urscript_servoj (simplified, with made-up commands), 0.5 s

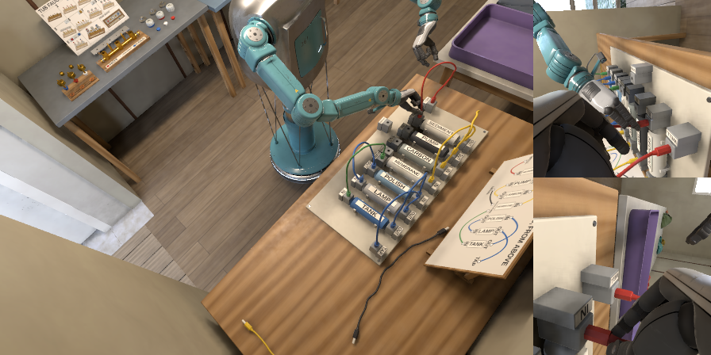R joints 67 22 -88 79 27 -21 -20, 610 -2 98, 78 1 -62, 0 100 2, 0, tips 12 41 123, 16 59 126, 6 45 63. L joints 46 49 -45 92 103 -47 -113, 559 191 169, 73 -27 -63, 33 94 -3, 17, tips 15 -24 124, 15 -70 125, 7 -43 74. Torso joints 360. Base. Camera 726 -888 1147, -41 29 -87, 81 55 -20
right: servoj([1.1670, 0.3801, -1.5342, 1.3719, 0.4776, -0.3709, -0.3457])
right: rq_move(255)
right: set_thumb([0.012, 0.041, 0.123])
right: set_index([0.016, 0.059, 0.126])
right: set_middle([0.006, 0.045, 0.063])
left: servoj([0.8090, 0.8568, -0.7928, 1.6061, 1.7952, -0.8217, -1.9645])
left: rq_move(209)
left: set_thumb([0.015, -0.024, 0.124])
left: set_index([0.015, -0.070, 0.125])
left: set_middle([0.007, -0.043, 0.074])
set_torso([0.360])
set_base([0.000, 0.000, 0.0000])

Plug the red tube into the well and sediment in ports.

right: servoj([1.1397, 0.4058, -1.4996, 1.4521, 0.4270, -0.4297, -0.3267])
right: rq_move(207)
right: set_thumb([0.015, 0.024, 0.124])
right: set_index([0.015, 0.072, 0.125])
right: set_middle([0.006, 0.043, 0.071])
left: servoj([0.7896, 0.9098, -0.8727, 1.8133, 1.4607, -0.6116, -1.3493])
left: rq_move(210)
left: set_thumb([0.015, -0.023, 0.124])
left: set_middle([0.006, -0.043, 0.074])
set_base([0.000, 0.000, -0.0001])
